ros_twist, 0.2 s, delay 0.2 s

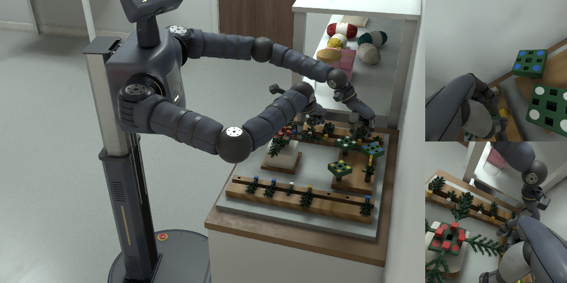R 549 16 183, -6 3 -100, 40 92 0, 50, tips 15 2 125, 15 91 125, 7 43 74, -10 40 66, -21 39 60. L 743 163 78, -2 -14 -99, -99 15 0, 15, tips 15 -25 124, 15 -68 125, 7 -43 74, -10 -40 66, -22 -39 60. Base. Camera 559 -1404 1100, -19 81 -56, 98 19 -5

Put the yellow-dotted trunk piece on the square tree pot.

right_twist: {linear: {x: 0.180, y: -0.113, z: -0.083}, angular: {x: -0.03, y: -0.08, z: -0.80}}
right_gripper: {position: 0.050}
right_thumb: {thumb_x: 0.000, thumb_y: 0.000, thumb_z: 0.000}
right_index: {index_x: 0.000, index_y: 0.000, index_z: 0.000}
right_middle: {middle_x: 0.000, middle_y: 0.000, middle_z: 0.000}
right_ring: {ring_x: 0.000, ring_y: 0.000, ring_z: 0.000}
right_little: {little_x: 0.000, little_y: 0.000, little_z: 0.000}
left_twist: {linear: {x: 0.000, y: 0.000, z: 0.000}, angular: {x: 0.00, y: 0.00, z: 0.00}}
left_gripper: {position: 0.015}
left_thumb: {thumb_x: 0.000, thumb_y: 0.000, thumb_z: 0.000}
left_index: {index_x: 0.000, index_y: 0.000, index_z: 0.000}
left_middle: {middle_x: 0.000, middle_y: 0.000, middle_z: 0.000}
left_ring: {ring_x: 0.000, ring_y: 0.000, ring_z: 0.000}
left_little: {little_x: 0.000, little_y: 0.000, little_z: 0.000}
cmd_vel: {linear: {x: 0.000, y: 0.000}, angular: {z: 0.00}}
